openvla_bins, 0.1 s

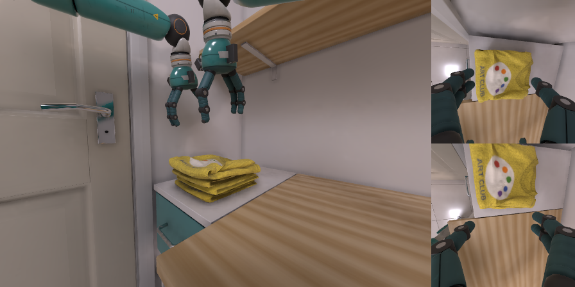R 18 -79 357, 9 94 34, 70 -30 65, 99, tips 0 -59 146, 12 57 147, -12 57 147. L -83 -86 472, 10 93 35, 69 -31 65, 99, tips 0 58 146, 12 -57 147, -12 -58 146. Base. Head 16 4. Camera 180, 0 -100 -7

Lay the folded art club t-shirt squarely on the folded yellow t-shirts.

done
